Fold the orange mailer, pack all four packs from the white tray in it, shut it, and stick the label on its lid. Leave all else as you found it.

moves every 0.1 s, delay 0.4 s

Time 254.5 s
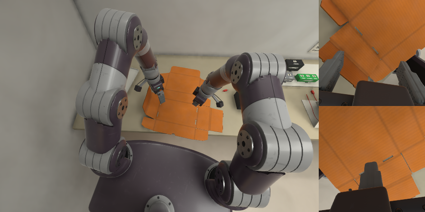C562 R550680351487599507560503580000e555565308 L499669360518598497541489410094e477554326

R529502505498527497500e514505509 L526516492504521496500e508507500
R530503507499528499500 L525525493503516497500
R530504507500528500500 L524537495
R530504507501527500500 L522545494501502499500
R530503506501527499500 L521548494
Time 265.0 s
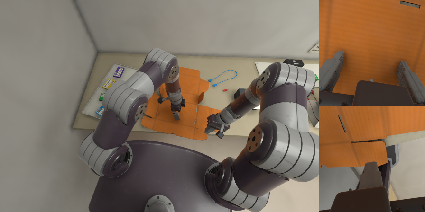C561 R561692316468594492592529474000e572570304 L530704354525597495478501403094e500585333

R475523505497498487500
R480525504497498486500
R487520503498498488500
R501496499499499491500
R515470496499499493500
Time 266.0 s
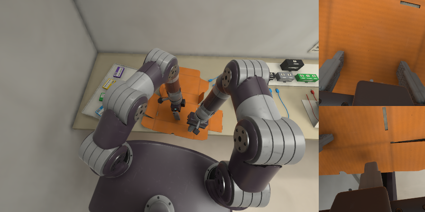C561 R543696320480597489596517476000e554572311 L530704354525597495478501403094e500585333

R497515469494499499500
R500526479496500499500
R503532489
R503522495499500500500
R501507498
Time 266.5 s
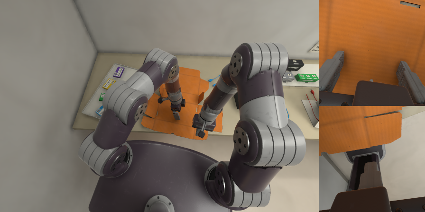C561 R548686309494598480597501478000e551560310 L530704354525597495478501403094e500585333

hold
hold
hold
R500504504
R499506508500501500500
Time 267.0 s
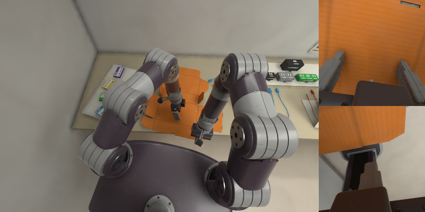C561 R549697302495597476597500478000e551571314 L530704354524597495478501403094e500585333

R500500510
R502491510
R503486510
R503485510
R503484512
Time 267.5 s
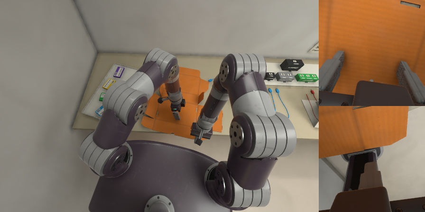C561 R549698304495597476597500477000e551572316 L530704354525597495478501403094e500585333

R503484515
R504485518
R505488520
R505492522
R505496524
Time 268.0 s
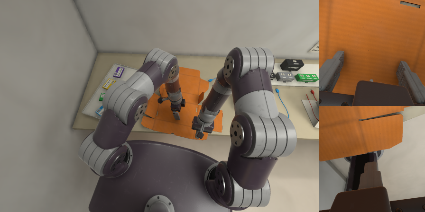C561 R550692310495597477597500477000e552566315 L530704354525597495478501403094e500585333

R505499524
R506502524
R506505524
R505505519
R501492500
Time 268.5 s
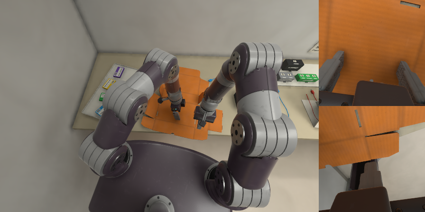C561 R552686321495597476597500477000e554564314 L530704354525597495478501403094e500585333

R501478482502500500500
R515475476506500499500
R534480480509500498500
R546492492508500498500
R550504504505500498500
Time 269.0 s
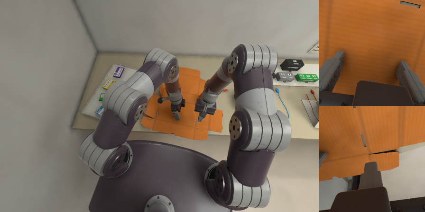C562 R555687330495597476597500477000e555566316 L530704353524597495478501403094e500585332

R551510511503500498500
R551511512502500498500
R551511512502500498500
R547509511503500498500
R530505506
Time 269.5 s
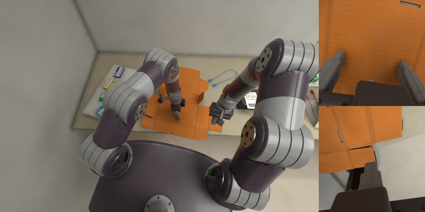C561 R572680324496599488597501477000e567557307 L530704354524597495478501403094e500585333

R511502502
hold
hold
R483507487498500500500
R466515475496500501500
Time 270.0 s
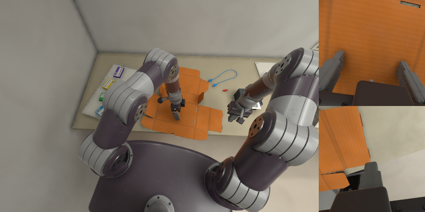C561 R595685330498600492597501477000e581564308 L529704354524597495478501403094e499585333

R459520472496500501500
R461523475496500501500
R466531480497500501500
R472537485498500501500
R483529491
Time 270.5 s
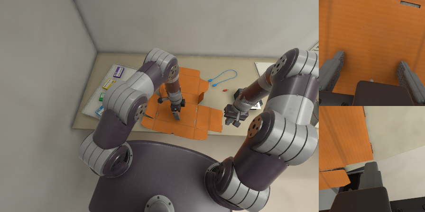C561 R588688325498599490597500477000e578565309 L530704354524597495478501403094e500585333

R494517497
R500511500
R500509500
R500505499
hold
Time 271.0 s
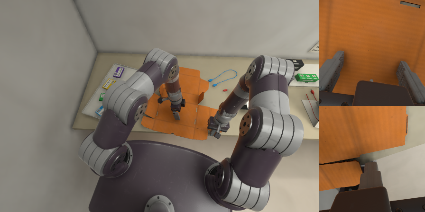C561 R573704315497599484597499477000e571577317 L530704354524597495478501403094e500585333

hold
R497505500
R494504501
R491504502
R490503502
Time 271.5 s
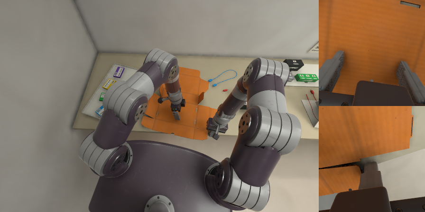C561 R573706316497599485597500477000e572580318 L530704354525597495478501403094e500586333

R499500500500500500514 L499500500500500500500
R499500500500500500505
R499500501
hold
hold
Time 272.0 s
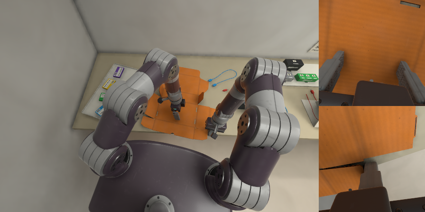C561 R571706316498599485597499476000e570579318 L530704354524597495478501403094e499585333

R499500499
R498500498 L499503500
R497500498500500501500 L499505500
R496500498 L499506500
R496500499500501501500
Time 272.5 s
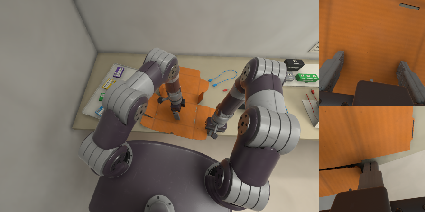C562 R571706316498599485597499476000e570579318 L530704353524597495477501403093e500585332

R495500500
R495500501
R496500501
hold
hold
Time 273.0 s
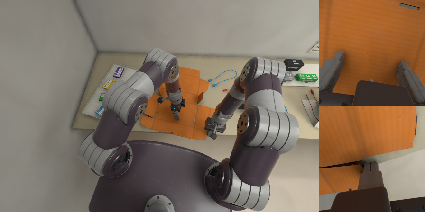C561 R570706316496599485597500476000e570579319 L530704354524597495477501403093e500585333

R497496500
R497491500500500501500
R496488501500500502500
R495486501500500504500
R494485501501501506500
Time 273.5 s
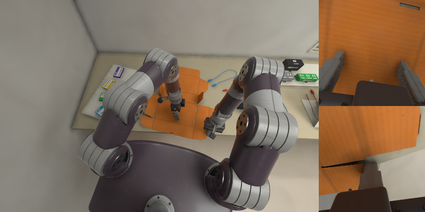C561 R569706316496599485597500476000e568579319 L529704354524597495477501403093e499585333

R493485501502502508500
R495490501502501506500
hold
hold
hold
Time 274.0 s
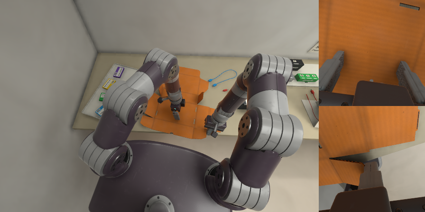C561 R567700317491599486597505475000e569574316 L529704354524597495477501403094e499585333

R493493501501501506500
R486486503503502512500
R479483504504503516500
R475485505504503518500
R473489507504503516500
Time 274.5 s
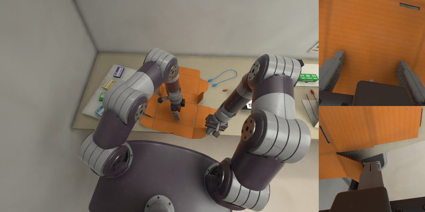C561 R566698317486598488596511475000e570572313 L529704354524597495477501403094e500585333

R471494508503502513500
R470501507501501506500
R470509507500500499500
R472517506498498492500
R476522506497498487500
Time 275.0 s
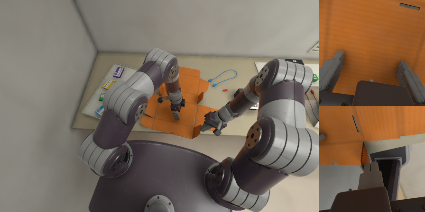C561 R555691319461592495589537472000e572570306 L529704354524597495477501403094e499585333

R481524504497498487500
R488519502497498489500
R501496499498499491500
R514471497499499492500
R523458494498498489500
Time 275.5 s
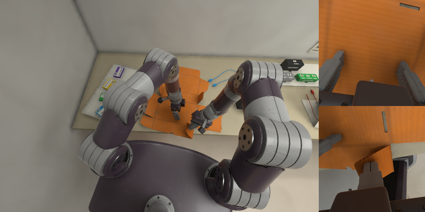C561 R541697323466594493591531472000e559575312 L530704354524597495477501403094e500585333

R526457494497497487500
R523468499500491489500
R519481505504484494500
R516487508506481497500
R515487508507480497500
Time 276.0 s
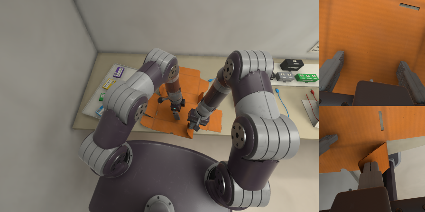C561 R544691322484598489596513474000e552566314 L530704354524597495477501403094e500585333

R515487508507480497500
R514488508506482498500
R508492505504489498500
hold
hold
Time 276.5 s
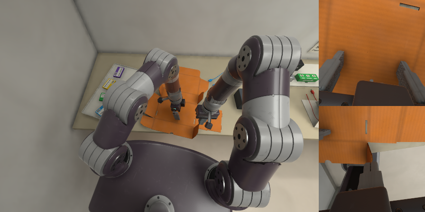C561 R554679324497600494600503501000e554554308 L530704354524597495477501403094e500585333

R500500500
hold
hold
R497500512500489500540 L496493500499500499460
R494500524500477500540 L491478502499501499460
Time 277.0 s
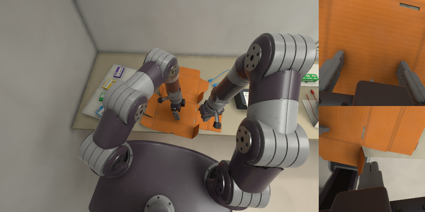C561 R558676327500600500598500519000e555551305 L530704354524597495477501403094e500585333

R493500529500473500540 L485464505499501499460
R492500528500474500540 L478457505500500499460
R490501528501474501540 L474454505500500499460
R488501529503474502525 L472455506499498500479
R484501532505475505500 L472465505499491503500
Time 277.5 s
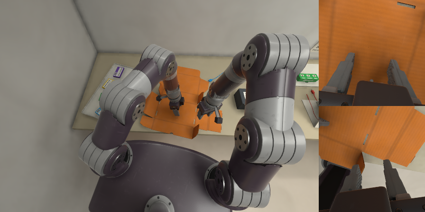C562 R556676333500600500592500539040e554553306 L527698354525597494476500403053e497582332

R480502534506476508500 L474476503498483506500
R478502534506476509500 L475483502498478508500
R478502533506476510500 L475486501498475509500
R478501533507476510500 L475488500498473509500
R479501531507477509500 L475488500498473509500
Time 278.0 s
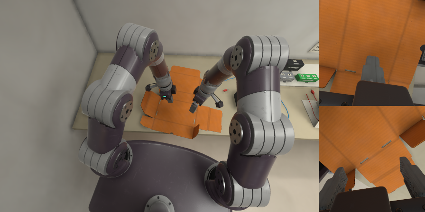C562 R550677350494600502564502577094e553558312 L514677357524597496485500401000e486563328

R486500519504486506500 L475488500498473509500
L475489500498473509500
R499499499501500501500 L474490499499473508500
L473491498500473505500
L471494497501472502500
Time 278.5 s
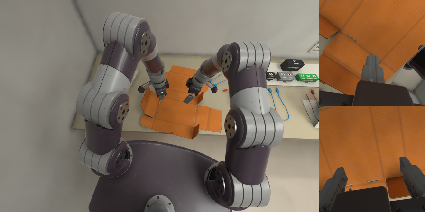C562 R539678367476597505525501597094e552567319 L500670358511599500532497405000e481554324

L470496497503472500500
L470498496504472499500
L470498496504473498500
L470498496504473498500
L472498497504474498500
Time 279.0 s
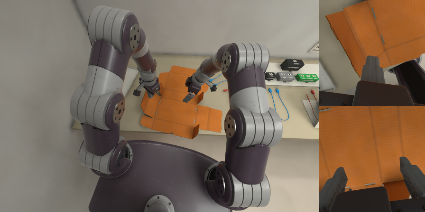C562 R538678367475597506524500597094e552568319 L486666357503600502574500433000e475550322

L482498498502484499500
L494499499501494500500
L500499499
hold
hold
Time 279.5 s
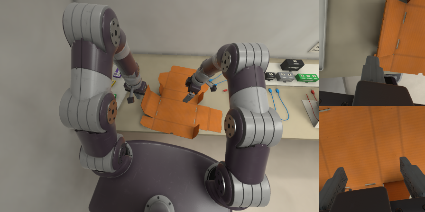C562 R538678367475597506524500597094e552568319 L471666356504599511597499475000e466547319

hold
R501499499
R501499498
hold
hold
hold
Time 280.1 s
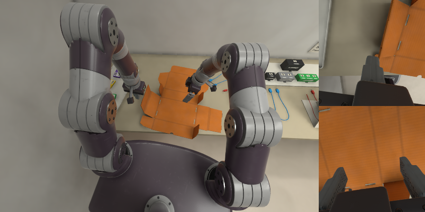C562 R538678367475597506524500597094e552568319 L470666356503599512597500477000e465546319

B496500499
B483503496
B469505494
B460507492
B461506493
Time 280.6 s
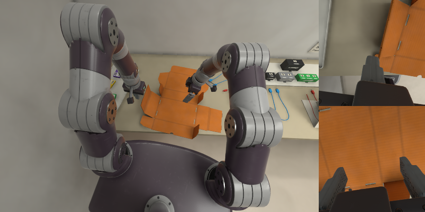C562 R539678367475597506524500597094e552568319 L470666356503599512597500477000e465546319

B471505495
B487502497
hold
hold
hold
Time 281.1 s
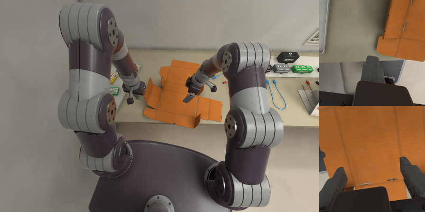C561 R539677368475597507524499597094e553567323 L471665357503599512597500477000e466546322

hold
R499497495
hold
hold
hold
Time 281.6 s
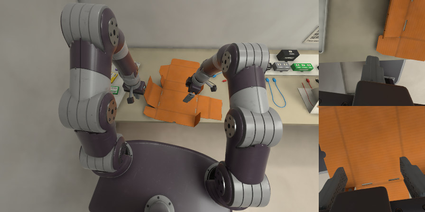C562 R538679367475597506524500597094e552568318 L470666356503599511597500477000e465546318

hold
R490513503 L500522495500499500500
R480527508500499500500 L500545493500498500500
R478536510500498500500 L500555497
R480538509 L500555499501499500500
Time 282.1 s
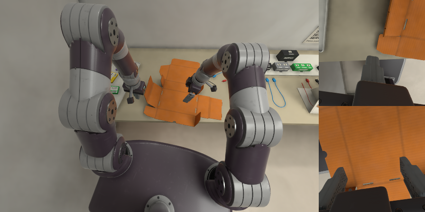C562 R539678367475597506524500597094e552568319 L470666356503599512597500477000e465546319

R483539505 L500554498
R486537502 L500550496
R492527501 L501535497
R497516500 L501519499
R500510499 L501509500
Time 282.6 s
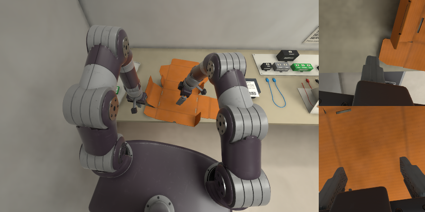C562 R529695371475597505522501598094e547581325 L471691355503599511598500479000e467564328

R501508499 L500505499
R501506499 L500503499
hold
hold
L503499500
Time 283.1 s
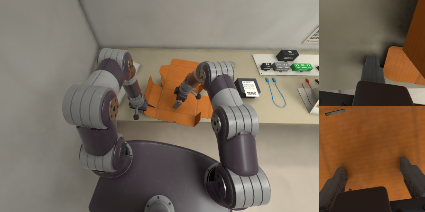C562 R527705372475597505522500598094e544592328 L471705355503599512598500479000e467581329

L506497500
L507495500
L507494499
L506490499
L506484499499500499500
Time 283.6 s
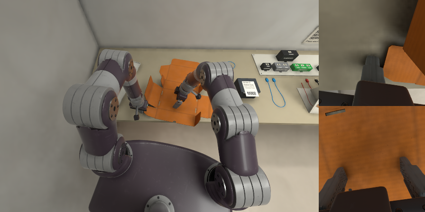C561 R527705372475597505522500598094e545593329 L472705355503599512598500479000e467581329

L508482499499501495500
L511482498498501491500
R500506499 L515483498496501488500
L519483497493502485500
L525484497491502484500
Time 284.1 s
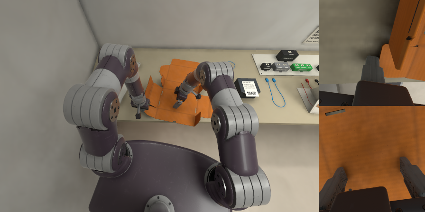C561 R527705372475597505522500598094e545593329 L475699355504599511598498479000e470577329

L530487497490501486500
L534495497492501491500
L537504495494500496500
L535514494497500501500
L531521494500500505500
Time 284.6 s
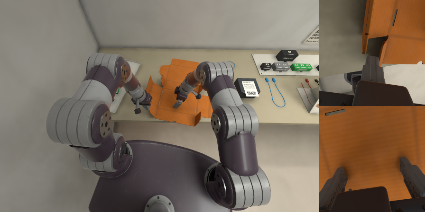C561 R527705373475597505522500598094e545593329 L484691353528596500594473478000e465576319

L523524495502500508500
L514520496503500510500
L500496500503500509500
L487470503502500508500
L478456505502500511500
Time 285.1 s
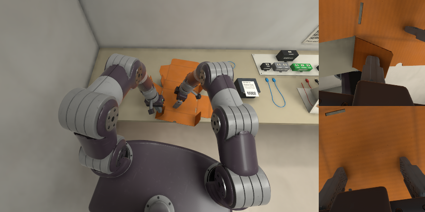C561 R527705372475597505522500598094e545593329 L502697351528596494594471480000e474580322

L476456506503500514500
L484472504502500510500
L494490502
hold
L500500500500500501500
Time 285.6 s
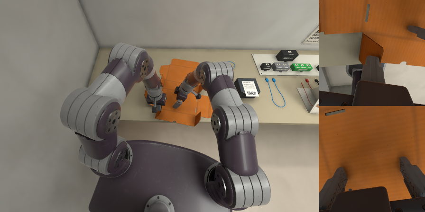C561 R527705373475597505522500598094e545593329 L497687351510599498597490479000e479572322

hold
hold
hold
hold
hold
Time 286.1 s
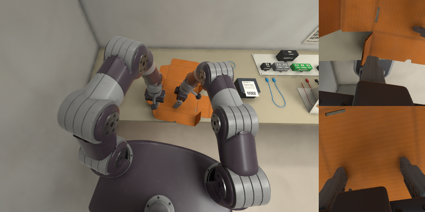C561 R527705372475597505522500598094e545593329 L495682352504600499598496479000e479565320

hold
L501500499
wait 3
R502492498501500500460 L500496502500511500540
R505478498501500500460 L500493504500522501540
R513462498501500500460 L500490504501527501540
R522456494500500500460 L500490502501527501540
